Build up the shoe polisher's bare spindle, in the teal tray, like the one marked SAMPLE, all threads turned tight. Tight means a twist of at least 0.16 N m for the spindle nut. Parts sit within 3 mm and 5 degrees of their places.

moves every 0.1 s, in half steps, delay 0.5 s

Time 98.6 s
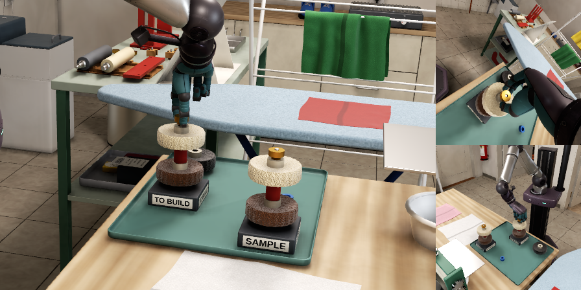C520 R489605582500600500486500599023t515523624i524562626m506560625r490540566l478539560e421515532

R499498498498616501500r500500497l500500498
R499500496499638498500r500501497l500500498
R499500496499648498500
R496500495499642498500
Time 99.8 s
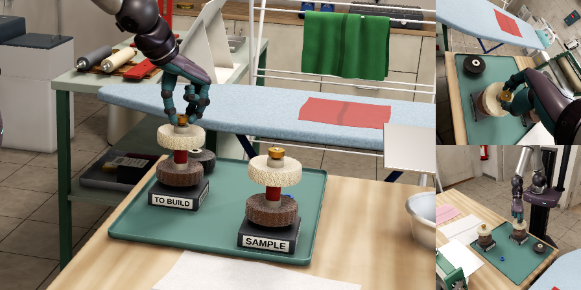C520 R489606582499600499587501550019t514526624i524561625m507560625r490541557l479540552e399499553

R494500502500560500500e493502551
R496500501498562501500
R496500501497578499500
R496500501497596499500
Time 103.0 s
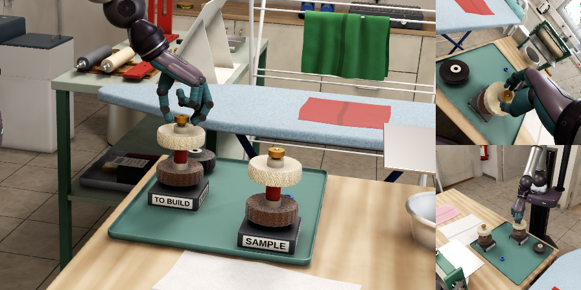C520 R489606582499600499598501517033t515523624i524571625m507571625r490540566l478539559e396498562

R500496500504376499500
R497496499504362499500
R497498497502362499500t500504500i500496500m500496500
R496500495502376499500
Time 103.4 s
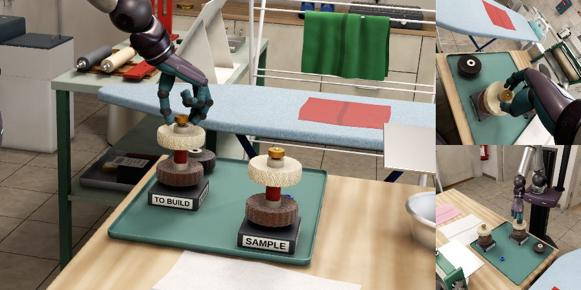C520 R489606582498600499585502552033t515523624i524571625m507571625r490540566l478539559e400500551

R498500494500400500500t500499500i500496500m500496500
R499500496500434500500i500496500m500496500
R497500499i500496500m500496500
Ri500495500m500496500
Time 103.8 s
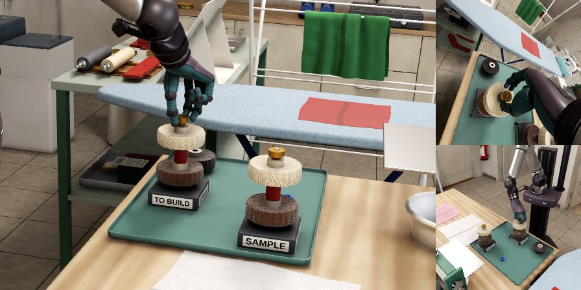C520 R489606582499600500536501593033t515523624i524571625m507571625r490540566l478539559e412508536

Ri499500500m500496500
Rt500502500i500499500m499500500
Rt500507499i499497499m500499499r500500499
Rt501511498i499495498m500496498r500500497l501500498
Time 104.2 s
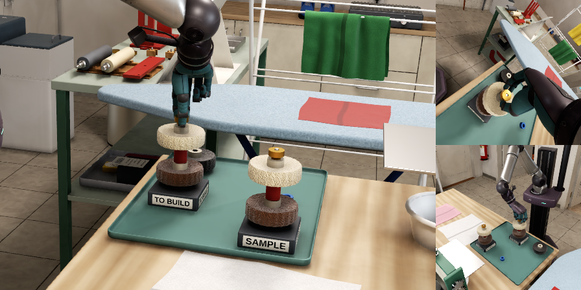C520 R489606582500600500488500599028t515523624i524566625m506566625r490540566l478539559e421514532

Rt501513497i499493498m500494498
R498500501t500509498i499495498m500496498r500500497l501501497
Rt500509498i499493498m500495498r500500497
Rr500500497l500500498
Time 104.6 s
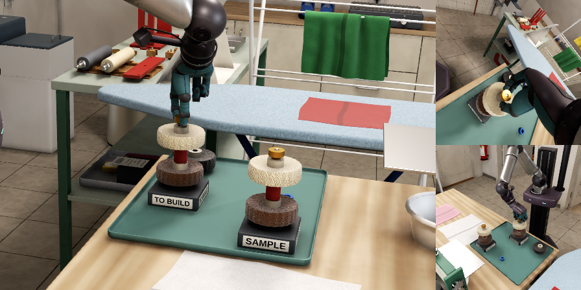C520 R489606582500600500482500598026t515523624i524564626m506564625r490540566l478539559e422515532

Ri499494499r500500497l500500498
Rr500500497l500500498
hold
Rt501510498r500501498l500501498
hold
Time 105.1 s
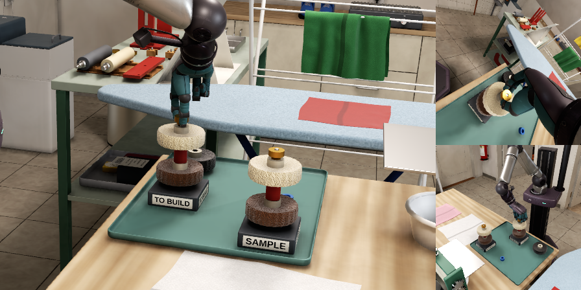C520 R489606582500600500482500598021t515527624i523562625m506562624r490540562l479540556e422515532

R500500500500514500500
R500500500500538500500r499501499l500501499
R498500501500572500500
R498500501500606500500t501512497i499494498r500501499
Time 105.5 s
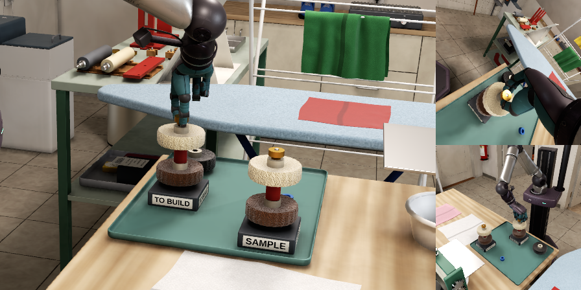C520 R489606582500600500482500598020t515527624i523562625m506562624r490540558l479540553e422515532

R498500501500630500500r500502499
R498500501499642498500
R497500499499636498500t502513497
R497500499499618498500
R497500499499600498500
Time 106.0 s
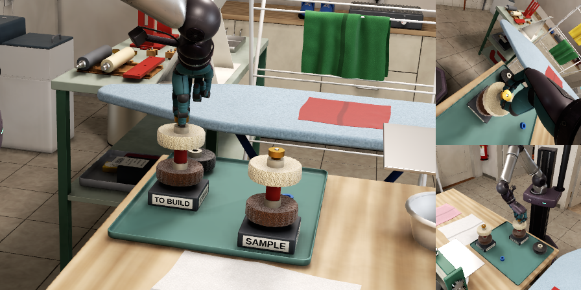C520 R489606582499600500497500600021t515526624i523562625m506562624r490541557l478542551e419513533

R497500499499586498500
R496500501499576498500
R496498501499568498500
R496498501500562500500e479494565
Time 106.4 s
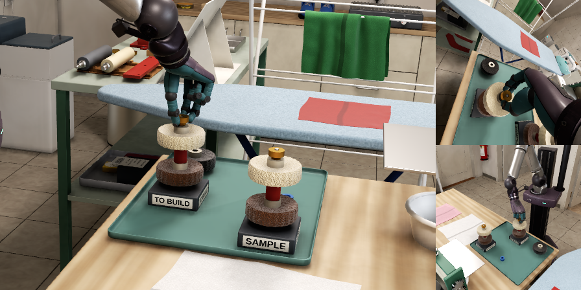C520 R489606582499600500562501578020t514526624i523561625m506562624r490543556l478542551e405503543

R497498503500560500500
R497500503500558500500t505512497m499493498e489498553
R497500503500564500500
R498500501499568498500
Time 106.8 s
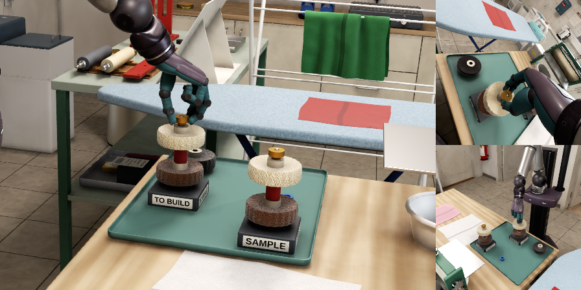C520 R489606582499600499594501534020t514527624i523562625m506563624r490543556l478542551e397498560

R498500501497574499500
R498498501497580499500
R501498502496600499500
R501498502496620499500
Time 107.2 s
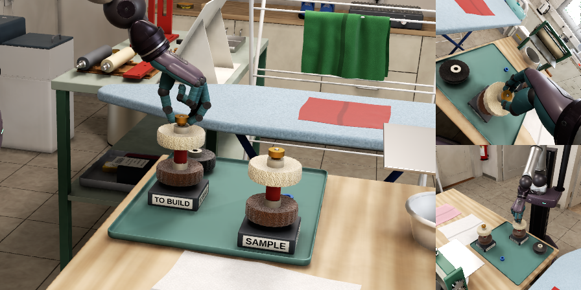C520 R489606582499600500600501507020t513527624i523562625m506563625r490543556l478542551e395498566

R501498502496638499500
R499498503497646499500e572544587
R499498503497650499500
R499498503498646501500
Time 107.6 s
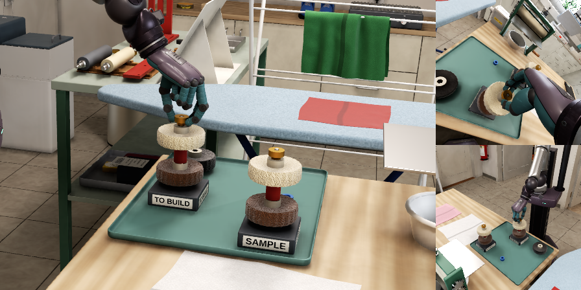C520 R489606582499600501595501470020t514528623i523562625m505563625r490543556l478542551e395498575

R499498504498630501500
R499498504499602503500t503508498i499495498m500495498
R499498504499546503500t501503499i500498499m500498499
R499498504499486503500t500499500i500501500m500501500
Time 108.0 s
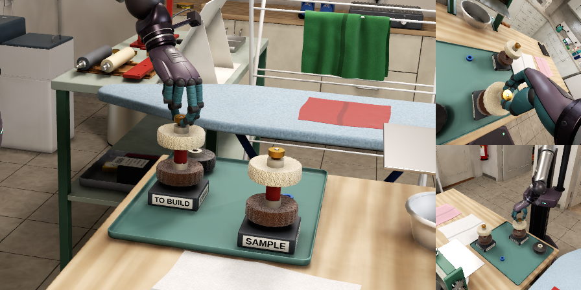C520 R489606581500600501548501412020t515528624i523562625m505563625r490543556l478542551e404504589

R499498503500428500500t500496500i500503500m500502500
R498498501500386500500t500494500i500504500m500503500
R498498501500362500500t500497500
R497498499500352500500
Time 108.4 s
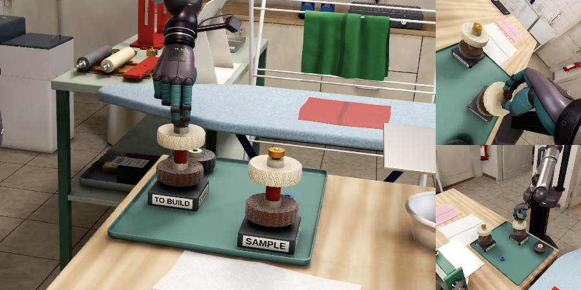C520 R489606581500600500484500401020t515528623i524563625m505564625r490543556l478542551e415512597

R496498501500348500500i500503500m500502500r500498504l501498502
R494500502500350500500t500499501m501502500r500499503l500499503
R494498500499370498500m501502500r500498507l500498505
R496498499499392498500i500501500
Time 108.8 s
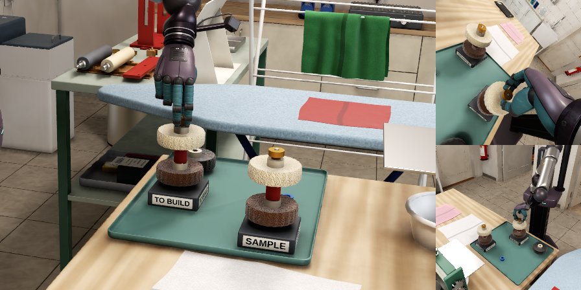C520 R489606582500600500508500400027t515525623i524566625m505567625r490543556l478542551e410508595

R497498499499410498500r500500504
R499498498499420498500r500500502l501500502
R499498496499428498500r500500502
R501496496501434497500l500500502
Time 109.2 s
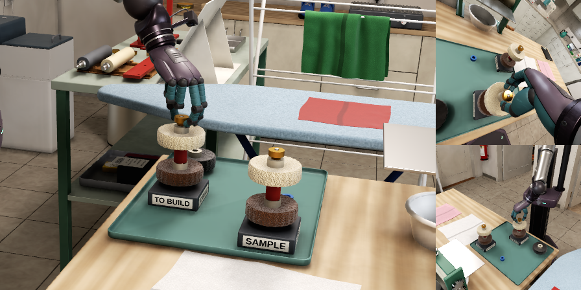C520 R489606582499600501582502443032t515523624i524570625m506570625r490542559l478541554e396499579

R501496496501438497500r500500501
R501496496501440497500l500500501e512502440
R499496496499440498500
R499498498500434500500
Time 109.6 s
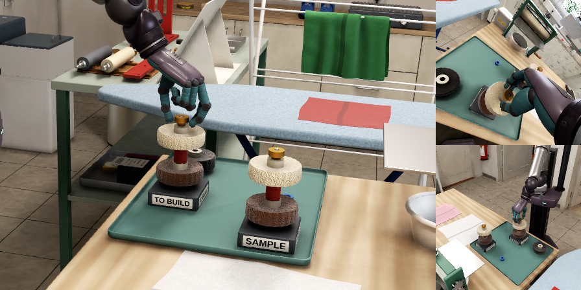C520 R489606582498600500599502489033t515523624i524571625m506571625r490541564l479539557e395498570

R500498500502424499500
R500496500502416499500
R500496500504402499500
R500494500503382497500
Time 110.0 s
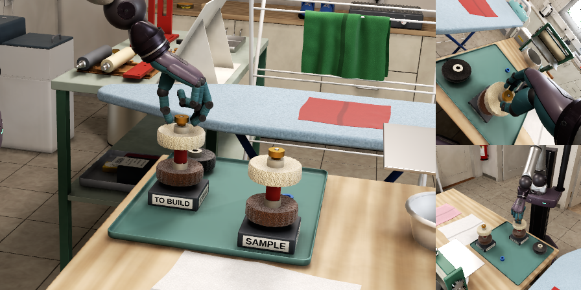C520 R489606582499600500598501518033t515523624i524571625m506571625r490541566l478539559e396498563

R499496498504366499500
R499496496504354499500
R499498496502360499500i500496500m500495500
R499500496502376499500t500501500
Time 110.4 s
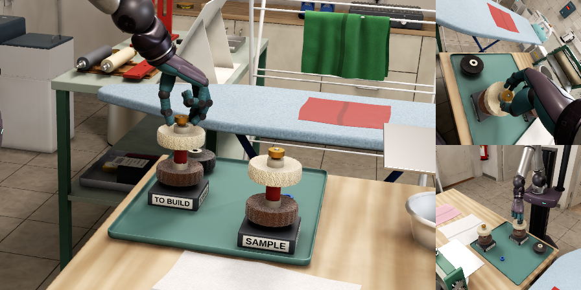C520 R489606582498600499582502557033t515523624i524571625m506571625r490541566l478539559e402501548

R497502497500406500500i500496500m500495500
R497502497500442500500i500496500m500495500
Ri500496500m500495500
Ri500495500m500495500
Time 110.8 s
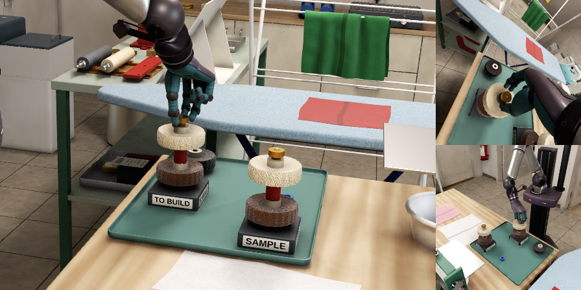C520 R489606583499600500536501593034t515522625i524571625m506571625r490541566l478539559e411507536

Ri500495500m500495500
Ri500495500m500494500
Rt500504499i499499499m500498499
R499500496498512501500t501510498i499497498m500497497r500500499l501500499
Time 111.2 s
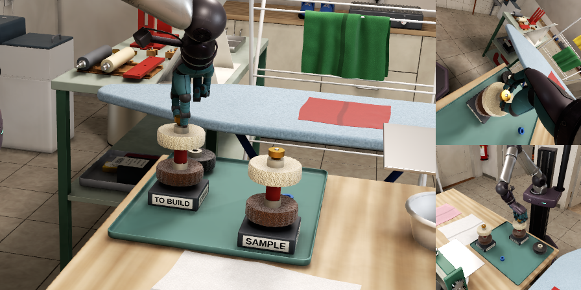C520 R489606582500600500478500598026t515523625i524565625m506563626r490541566l478539559e424517530

R499500496498534501500t501515497i499495498m500495497r500500497l501500497
R499498498500566500500t501515497i499493498m500493497
R497498499500600500500m499492497r500500497l501500497
R497498499500626500500t502512497m499493497r500500497
